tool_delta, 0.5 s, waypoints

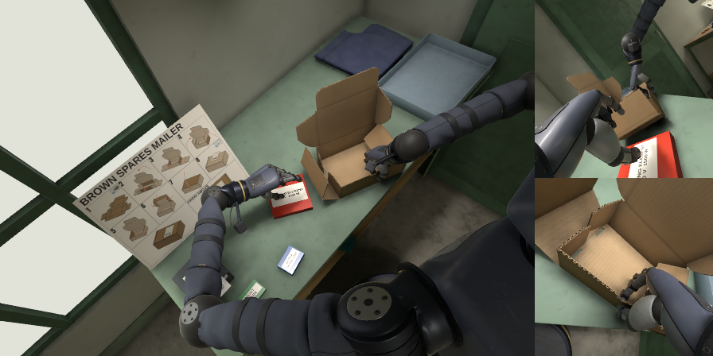R 215 873 491, 11 97 -23, -42 25 87, 26, tips 15 43 122, 20 55 124, 8 111 125, -12 53 121, -28 55 109. L -52 812 440, 56 79 25, -72 61 -32, 41, tips 15 -8 125, 15 -85 126, 6 -44 74, -10 -40 66, -22 -39 60. Camera 1712, -12 86 50, 99 14 0

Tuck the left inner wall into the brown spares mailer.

R500504517501500499484t506533479i499479490m500500500r500495498l500500500 L494480534500500500501t500500500i500500500m499500500r500500501l500499500
